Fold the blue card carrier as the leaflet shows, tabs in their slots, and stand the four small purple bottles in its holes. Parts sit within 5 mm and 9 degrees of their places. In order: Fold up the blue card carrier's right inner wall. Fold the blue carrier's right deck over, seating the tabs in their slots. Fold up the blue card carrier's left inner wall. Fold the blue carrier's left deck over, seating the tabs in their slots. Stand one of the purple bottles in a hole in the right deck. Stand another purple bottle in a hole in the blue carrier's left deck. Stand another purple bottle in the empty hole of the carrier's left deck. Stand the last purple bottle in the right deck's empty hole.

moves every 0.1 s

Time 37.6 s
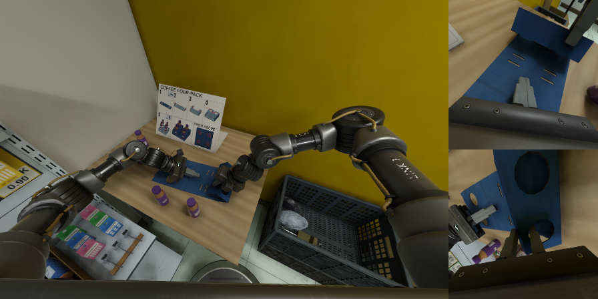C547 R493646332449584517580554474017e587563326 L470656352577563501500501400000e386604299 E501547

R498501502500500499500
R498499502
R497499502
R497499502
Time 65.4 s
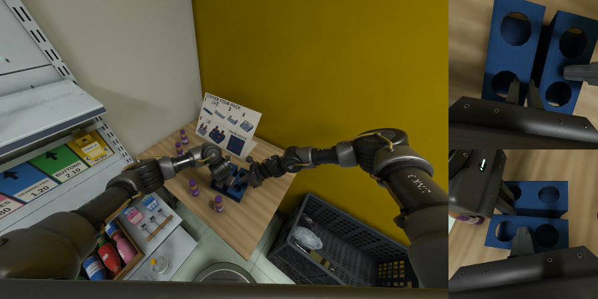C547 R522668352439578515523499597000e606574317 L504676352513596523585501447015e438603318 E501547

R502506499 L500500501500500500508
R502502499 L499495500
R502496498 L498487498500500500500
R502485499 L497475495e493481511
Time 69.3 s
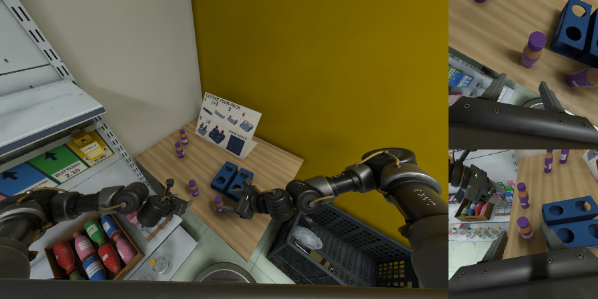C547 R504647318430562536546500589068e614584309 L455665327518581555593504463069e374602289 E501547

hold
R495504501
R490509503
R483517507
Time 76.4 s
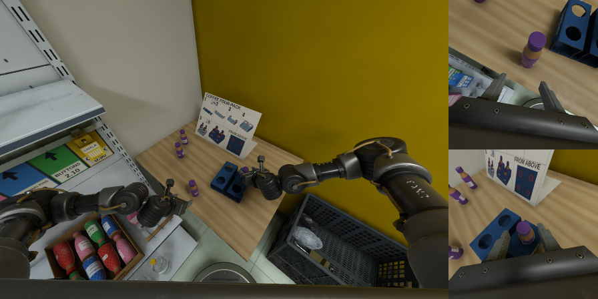C547 R530652357478562575596500528057e609579314 L455665327518581555593504463069e374602289 E501547

R505481483
R502491491
R501496497
hold
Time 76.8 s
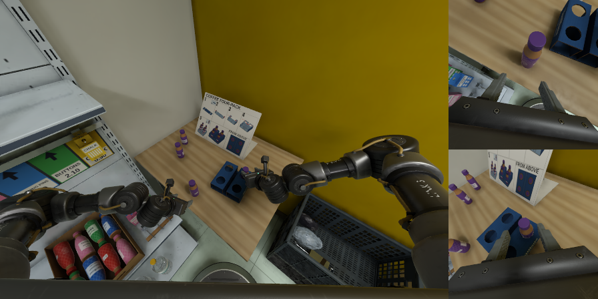C547 R531647353478562575596500528057e611576313 L455665327518581555593504463069e374602289 E501547

R500500500
hold
hold
R497495498500498501511 L497496504502500500500
R493489496500496502500 L494490509504501501500
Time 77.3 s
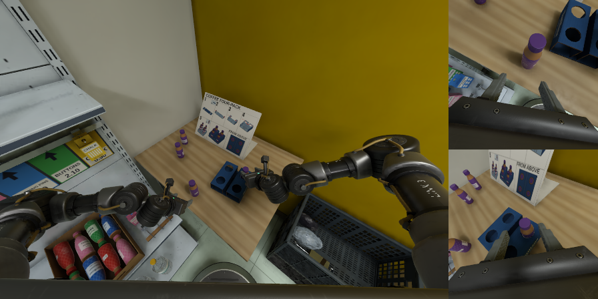C547 R530646352476562575596501529068e611576313 L454664328518581556593505463069e373602289 E501547

R487478492499493504500 L487481518509501502500
R481469489499490505500 L482473526513501502500
R477464487499489505500 L476467531516500503500
R477464486499488505500 L474461534517500504500
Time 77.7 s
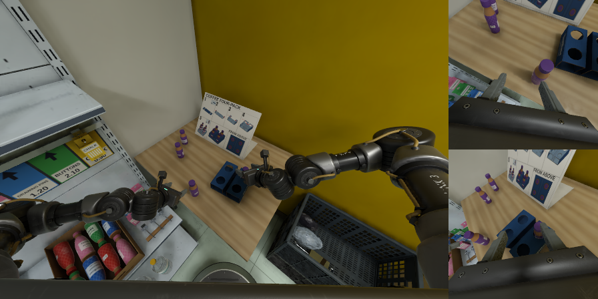C547 R523634348463561570591507542068e613570314 L447654338516570569592514464069e366600280 E501547

R482473489498491504500 L475461534517499505500
R489482494499494503500 L477464532516499504500
R495492498499497502500 L483473524512499504500
L488481517508499503500
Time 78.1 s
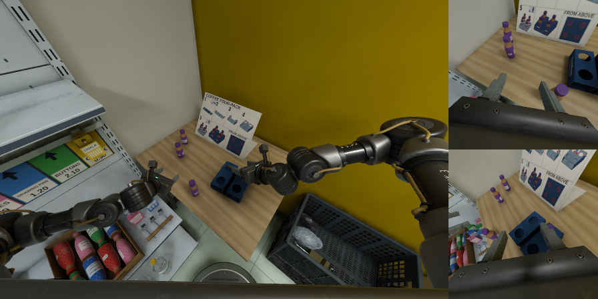C547 R519628346456560566587511548068e613564315 L440642348512558581591525468069e363602273 E501547

L494490509
L497496503502500500500
L499499501
hold
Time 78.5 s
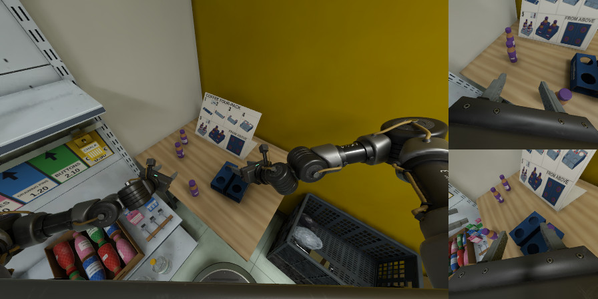C547 R519628346456560566587511548068e613564315 L439640350512556582591527469069e363602272 E501547

hold
hold
hold
L501499500
R500500499
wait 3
R500501500e499499501 L500502500
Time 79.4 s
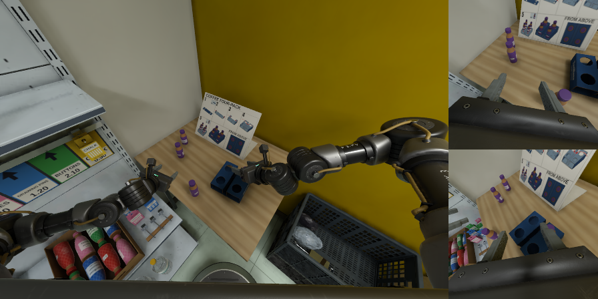C547 R519628346456560566587511548068e613564315 L439640350512556582591527469069e363602272 E501547

R500507500e499504501 L500507500e499504503
R500515500e499512501 L500515500e499512503
R500523500e500522500 L500523500e500520501
R500528501e502530498 L500529500e502527498
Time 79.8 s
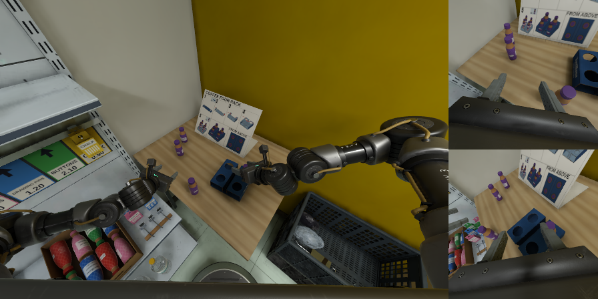C547 R519629346456560566587511548068e613562315 L439641350512556582591526469069e363600273 E501547

R500528500e502531498 L500528500e502527498
R500524500e501527499 L500524500e500525499
R500523499e501525499 L500524499e500525499
R500523500e500523500 L500523499e500523500
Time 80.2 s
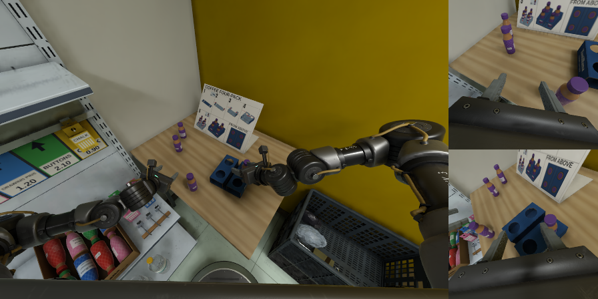C547 R519630346456560566587511548068e614564315 L439642350512556582591526469069e363601272 E501547

R501523500e500522500 L500523500e500523500
R500522500e500522500 L500521501e500522500
R500521499e500522500 L500521500e500522500
R500519499e498517502 L500518499e499519501
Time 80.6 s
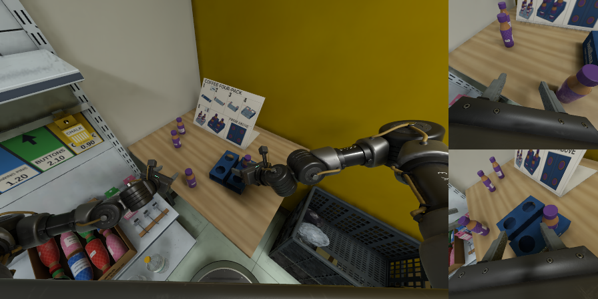C547 R519630346456560566587511548068e614564315 L439642350512556582591526469069e363602272 E501547

R500511500e498509503 L501511500e498513503
Re498502502 L500505500e498506502
Le499501501
hold
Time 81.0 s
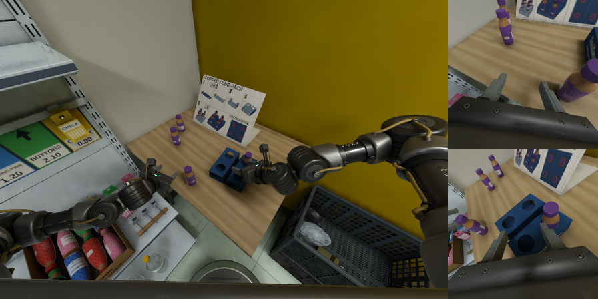C547 R519628346456560566587511548068e613563315 L439640350512556582591526469069e363601273 E501547

hold
hold
R494500499501499499500 L499498506500499499500
R485498496501498499500 L498494514500497497500
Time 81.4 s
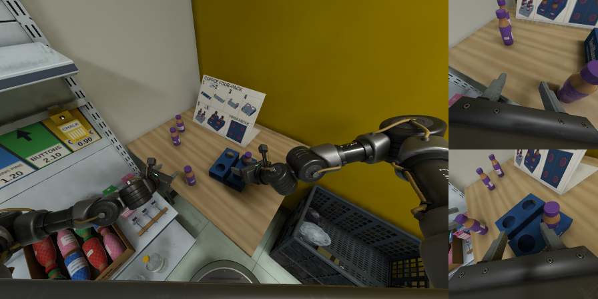C547 R517628345455560566587510549068e612563316 L439639351511555582592526470069e363601274 E501547

R470495493502496499500 L496487529500494495500
R459493491502494499500 L495483540500492493500
R450493489503493498500e441484524 L493480548500490492500
R447492488503492498500e436481520 L492480550499489491500
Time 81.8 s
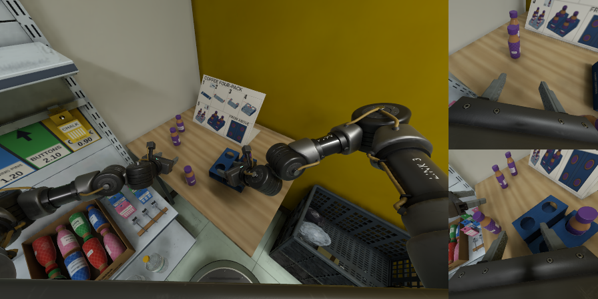C547 R501625342451559565582507556068e596560323 L437633367507554584597517481069e364594283 E501547

R444490486504492498500 L492477552500488491500
R446491486503492498500 L492478550500489491500
R447491486503492498500 L494478549500490491500
R452492489503493498500 L494480545499490492500
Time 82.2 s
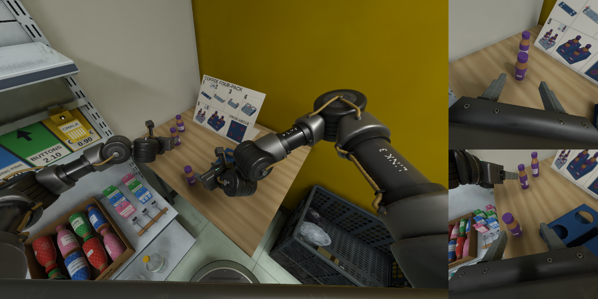C547 R480622337446557561576502565068e571554328 L434624388502554584600504495069e372591295 E501547

R464494492503495498500e459492499 L496485534500492494500
R477496494502497499500e473494499 L498490522500495496500
R490498496 L499495510
R497499498500499500500
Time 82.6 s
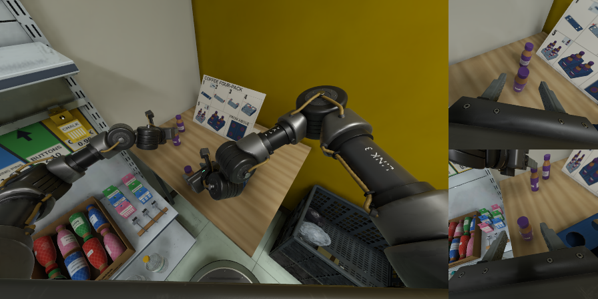C547 R471620335444557561573499568068e559552328 L433620396499554584600500502069e377590301 E501547

hold
hold
hold
hold
hold
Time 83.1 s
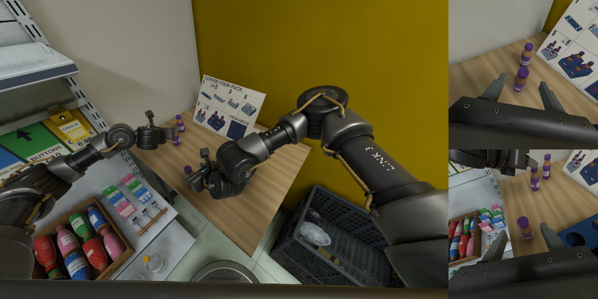C547 R471620335444557560573499568068e560552328 L433620396499554584600500502069e377590301 E501547

hold
hold
R501499500
hold
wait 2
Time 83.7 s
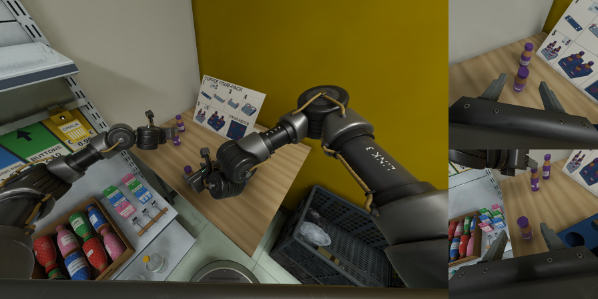C547 R471620335444557560573499568068e560551328 L433620396499554584600500502069e377590301 E501547

R496504503 L500504505
R492508508 L500508511
R486515514 L501514519500499500500
R483519518500500501500 L501518525
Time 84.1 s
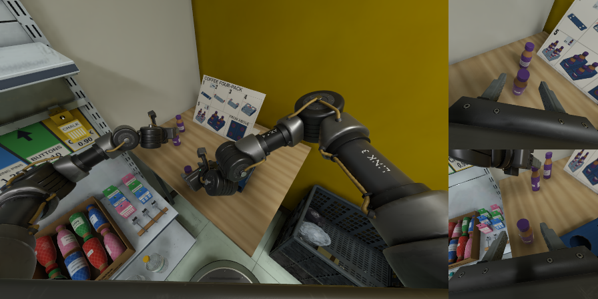C547 R468624339444557560573499568068e559555328 L433624401498554584600500502069e379591302 E501547

R482520518 L500518526
R484518516 L500516523501500501500
R488512512 L500511516
R492508507 L500507510
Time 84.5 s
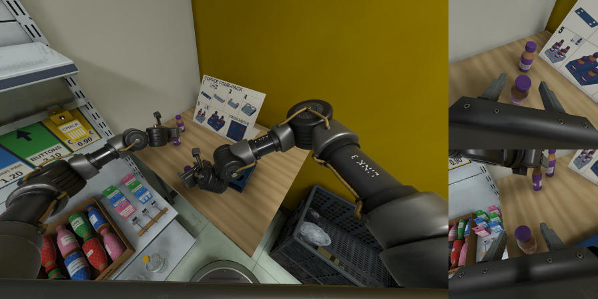C547 R462630344444556560573500568068e557560327 L433630409498554584600501502069e384592305 E501547

L500503505
hold
hold
R500500500500500500460 L500499499500500500460
R500500500500500500460 L500500500500500500460
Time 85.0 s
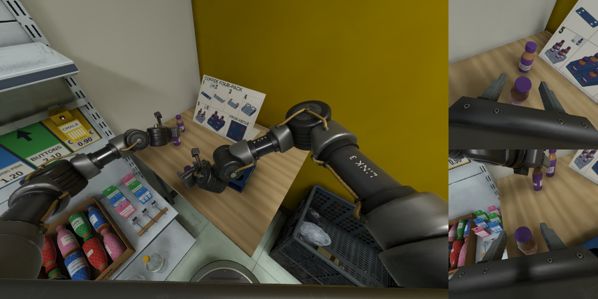C547 R461631345444556560573500568068e556561327 L433631410498553585600501503069e385592306 E501547

R500500500500500500460 L500500500500500500460
R500500499500500500460 L500500500
R500500500500500500460 L500499500500500500460
R500500499500500500465 L500499500500500500461
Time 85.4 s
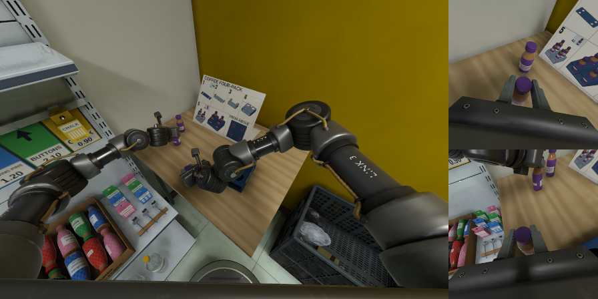C547 R461631345444556560573500568030e556561327 L433631410498553584600500503030e384592306 E501547

hold
hold
R500498500 L500498499
R500488500 L500488499
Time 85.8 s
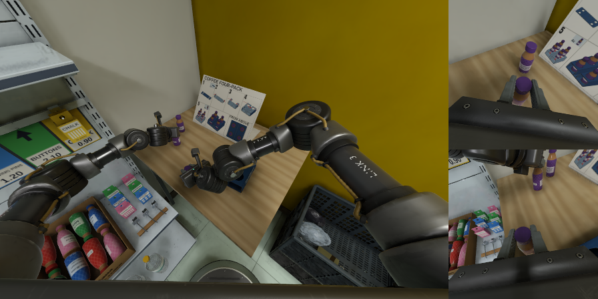C547 R461631345444556560573500568029e556561327 L433631410498554584600501503029e385592306 E501547

R500476500e500482502 L500476500
R501468500 L500467500
R501469499 L500468499
R501479499 L500479499
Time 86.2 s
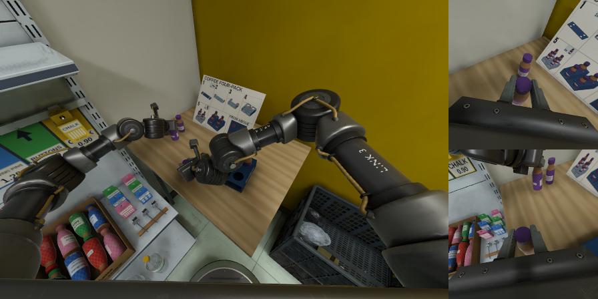C547 R461620345444556560573500568029e556554328 L433619410498553585600500502029e384589307 E501547

R500491500
hold
hold
hold
hold
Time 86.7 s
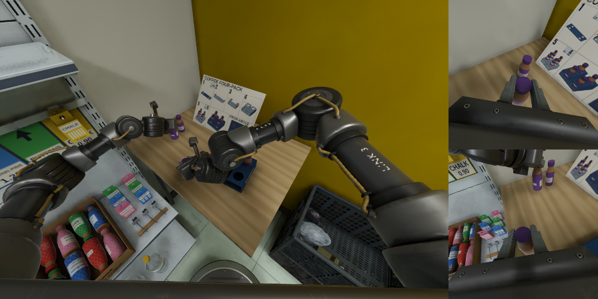C547 R461619345444556560573500568029e556552328 L433618410498554584600500503029e384588307 E501547

hold
hold
R500493504 L496498495501501501500
R499485508 L491497487501503502500
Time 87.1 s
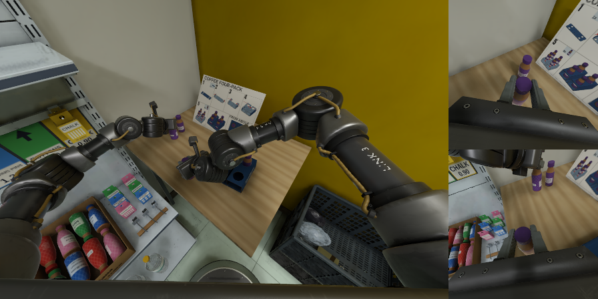C547 R461617346444556560573500568029e556552327 L432618409498553585600501502029e383588307 E501547

R498471516500501500500 L484495474502506504500
R497460523500502500500 L481494463503508506500
R496451528 L485492454504511508500
R496449529500502500500e502463495 L495492451503514508500
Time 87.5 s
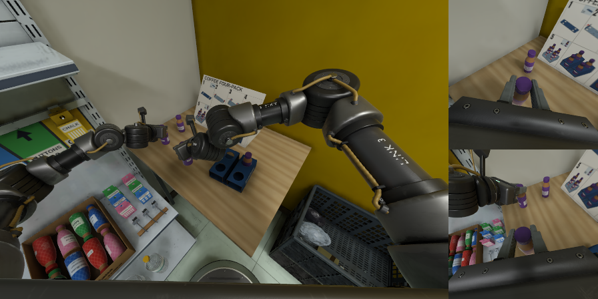C547 R460602355445557561574500567029e558542327 L426616394504549587599510490029e371586297 E501547

R497448530 L511493452501517508500
R497448531500502500500 L525493455500518506500
R497448531500502500500 L539494461499518504500
R497448531501502500500 L547496466498516501500
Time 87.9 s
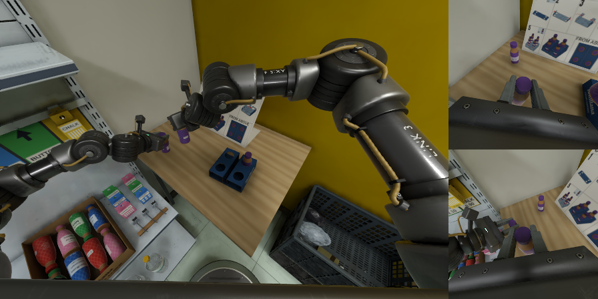C547 R459581368446557562576500565029e557529325 L436613377520550584593517467029e362582289 E501547

R496448531501502501500 L553497472497512499500e513499518
R497449531 L555498477497509498500e521500526
R498451530500502500500 L557498482498507498500e528502532
R498453528 L559499484498506497500
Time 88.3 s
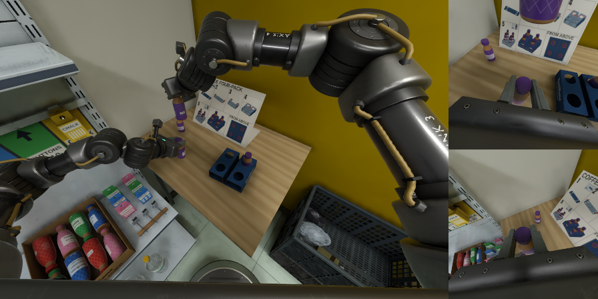C547 R457561380448557564577500563029e554520321 L457613368531552579589513456029e370583297 E501547

R498464520501502500500 L559500486497505496500
R498476513 L558500489497505495500
R499489506 L558500491497505496500
R500495502 L559501492497505496500
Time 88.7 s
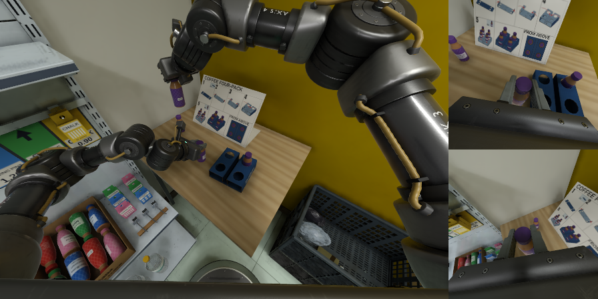C547 R457553385449556565578500562029e551515319 L481613364540553575586506449029e386585310 E501547

L556500494497505496500
L552501495498504496500
L540500495498504497500
L525501496
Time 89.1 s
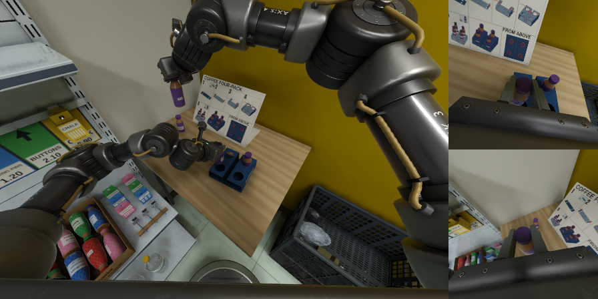C547 R457553385449556565578500562029e550515319 L499613362546554571583501445029e402587318 E501547

L511499498
L504500499
L501499500500500499500
hold
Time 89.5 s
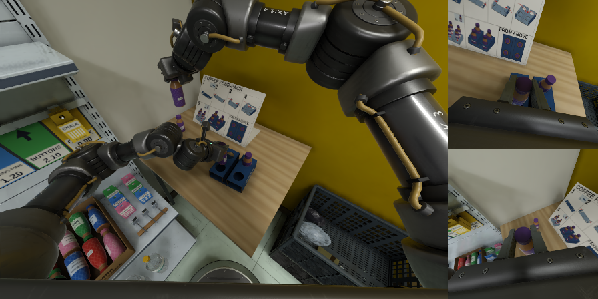C547 R457553385449556565578500562029e551515319 L501613362547554570583500445029e405588319 E501547

hold
hold
R500499500499500500500
hold
L499499499
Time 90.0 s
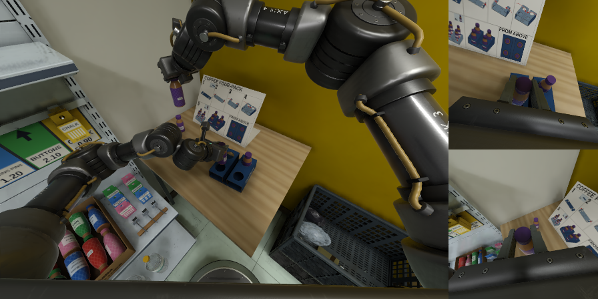C547 R457553385449557564578500562029e550515319 L501613362547554570583500445029e404588319 E501547

hold
hold
L500500499
R501500499
hold
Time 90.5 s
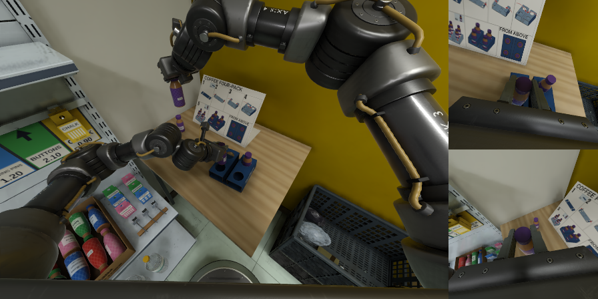C547 R457553385449557564578500562029e550515319 L501613362547554570583500445029e404588319 E501547

L502499501
L508500510
L516500521
L521501530
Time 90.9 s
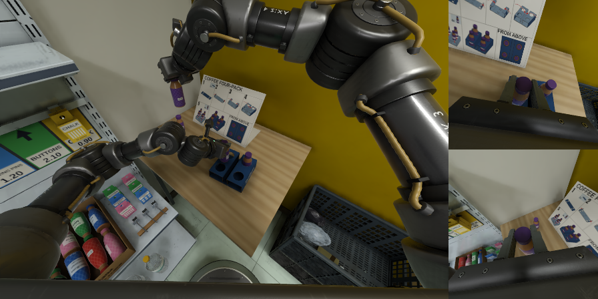C547 R457553385449557564578500562029e551515319 L505613367547554570583500445029e407588320 E501547

L522501532
L516505524
L509510513501501500500
L503515504
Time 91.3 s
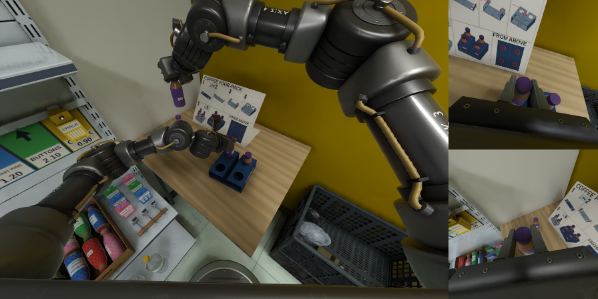C547 R457553385449557564578501562029e550515319 L510616375547554570583500444029e412589321 E501547

L500519501
L499527500500500500500
L499532500
L499528499
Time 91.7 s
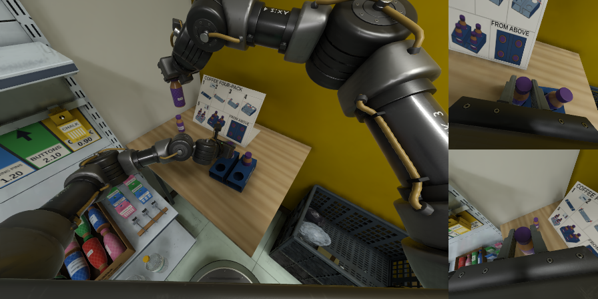C547 R457553385449557564578500562029e550515319 L510627376547554570583500444029e411595318 E501547

L499518499500500500528
hold
L500502499
hold
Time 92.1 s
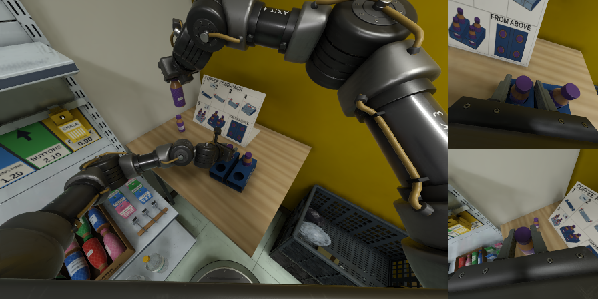C547 R457553385449557564578500562029e551515319 L510630376547554570583500444055e411597317 E501547

hold
hold
L500499499
L497494494
L493488489
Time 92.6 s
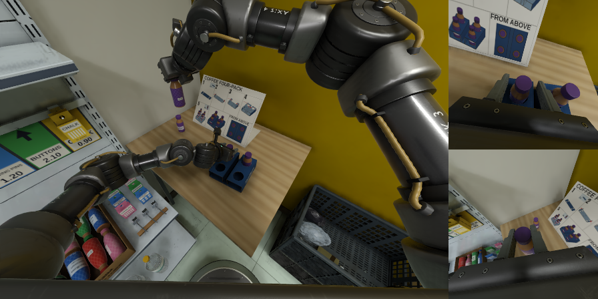C547 R457553385449557564578500562029e550515319 L510630375547554570583500444057e410597317 E501547

L488481482
L486478478
L486479479
L490484484
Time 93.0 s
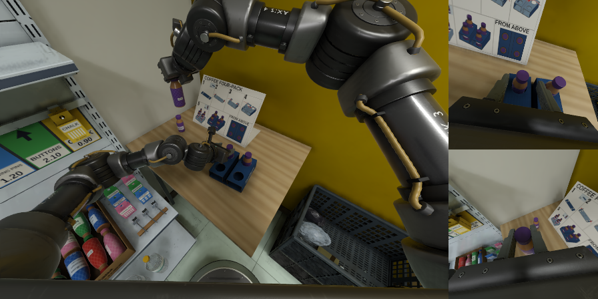C547 R457553385449557564578500562029e551515319 L505622367547553570583500444057e405594316 E501547

L494491491
hold
L500500500
hold
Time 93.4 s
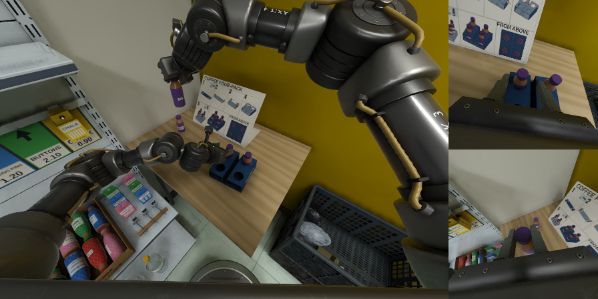C547 R457553385449557564578500562029e550515319 L503620365547554570583500444057e404593316 E501547

hold
hold
R503504497 L493499500501499500511
R508510493 L484499502503497499500
R516521487500502500500 L468499505506495498500
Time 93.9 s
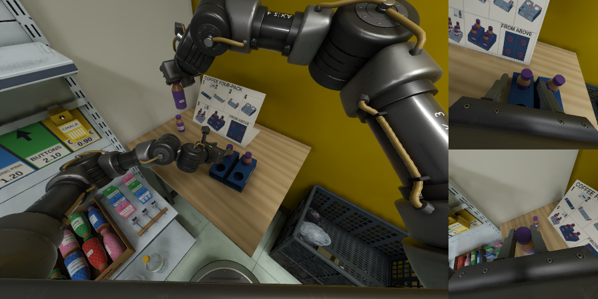C547 R459556383449557565578500562029e552516319 L499620366546552572584501446068e401593315 E501547

R522530481 L456500507509493497500e458510471
R527538476500503500500 L446502511511491497500
R529540475500503500500e528513507 L443504514511489496500
R530541475500503500500e525513506 L442507519510488496500
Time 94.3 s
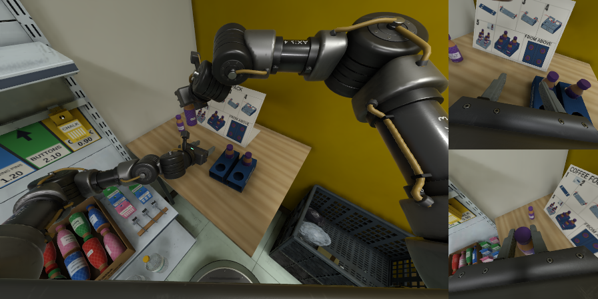C547 R469570374451556567581500559029e563521323 L479621370538540584590503457068e385598303 E501547

R531542475500503500500 L443509524508487496500
R531542474499503500500 L447509531505486497500
R530541475499503500500 L452509536502486497500
R531541475500503499500 L456508542499486498500
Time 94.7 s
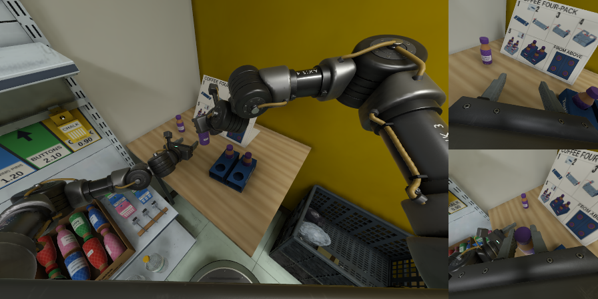C547 R481587364454556569583501555029e572528325 L458625383524534591597501474068e379601295 E501547

R530542475500503499500 L460506545497487498500
R530541475500503500500e512519503 L465501548495487499500
R530541475500503500500 L468499549493488500500
R529539476500503500500 L472494551492489500500
